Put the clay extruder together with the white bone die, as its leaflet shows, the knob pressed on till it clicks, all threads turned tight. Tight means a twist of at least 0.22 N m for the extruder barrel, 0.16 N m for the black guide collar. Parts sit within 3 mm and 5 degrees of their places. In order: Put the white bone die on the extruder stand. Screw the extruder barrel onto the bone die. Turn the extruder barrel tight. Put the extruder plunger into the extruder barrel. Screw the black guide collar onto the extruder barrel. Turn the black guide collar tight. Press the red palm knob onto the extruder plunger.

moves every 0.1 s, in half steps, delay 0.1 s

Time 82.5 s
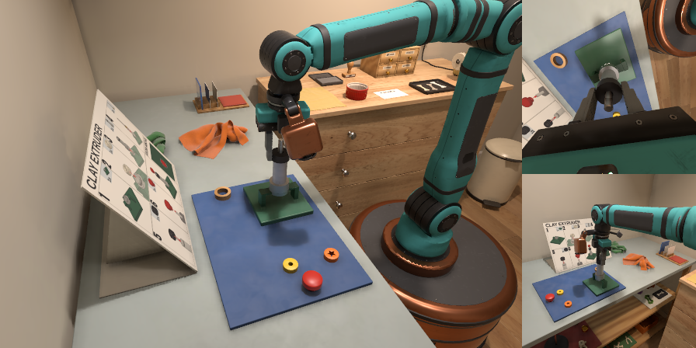C536 R516608415500600500599500485043

R501498502500624500500
R501498502500622500500
R501498502500622500500
R501498502500622500500
R501498502500624500500
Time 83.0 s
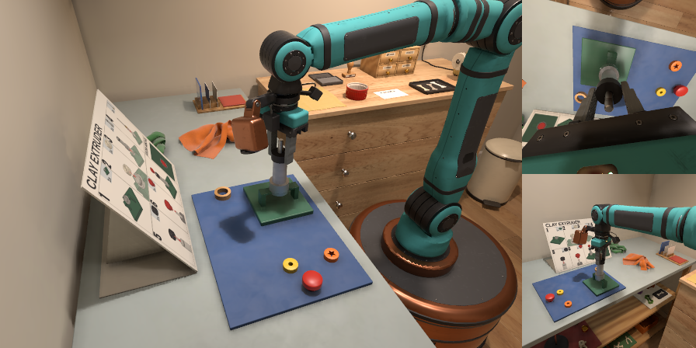C536 R516608415500600499552500414043

R501498502500622500500
R501498502500622500500
R501498502502622499500
R501498502502624499500
R501498502500624500500
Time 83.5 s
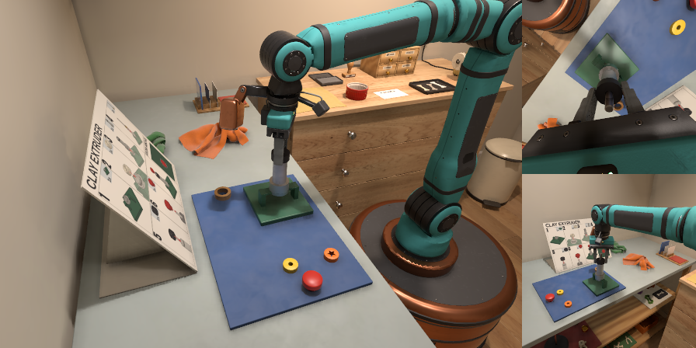C536 R516608415500600500458500409043

R501498502500624500500
R501498502502622499500
R501498502502622499500
R501498502502622499500
R501498502502622499500
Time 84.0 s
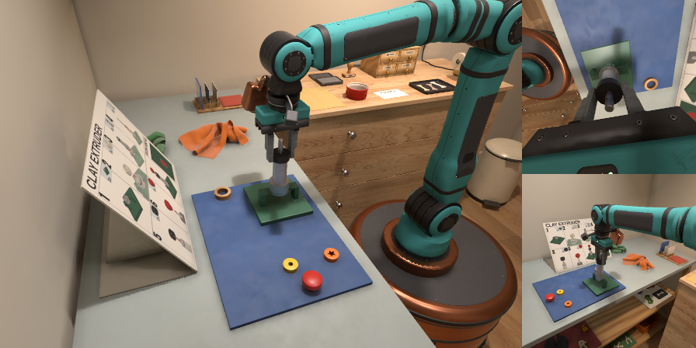C536 R516608415500600500401500484043

R501498502502622499500
R501498502502620499500
R501498502502604499500
R501496502500582500500
R501496502500550500500
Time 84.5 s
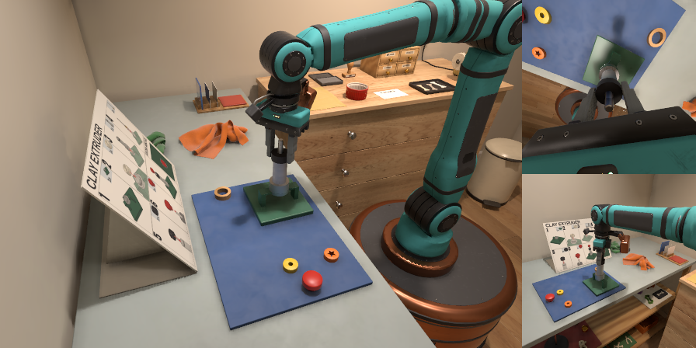C536 R516608415500600500424500565043

hold
hold
hold
R503496500500498500513
R503496500500494500500
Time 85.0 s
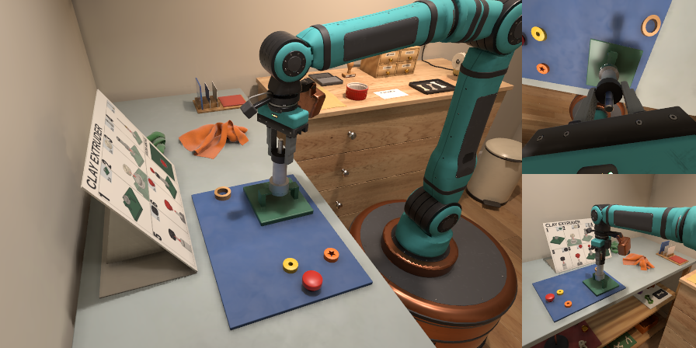C536 R516608415500600500430500572055

R503496500500474500500
R501498502500448500500
R501498502500416500500
R501498502500394500500
R503498500500382500500
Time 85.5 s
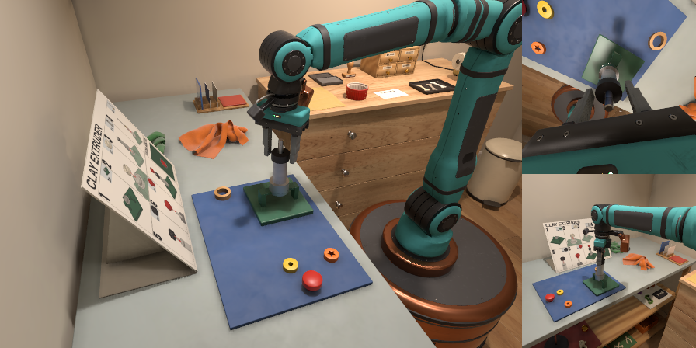C536 R516608415500600500406500533056

R503498500500378500500
R503498500500378500500
R501498502500378500500
R501498502500378500500
R502498499498376501500
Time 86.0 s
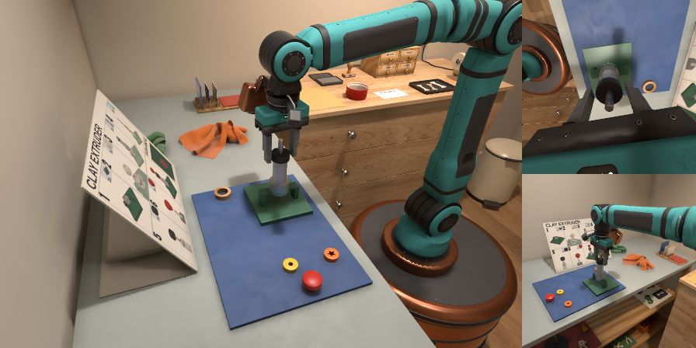C536 R516608415500600501419501441056

R502498499498376501500
R503498500498378501500
R501498502500378500500
R501498502500378500500
R501498502500378500500
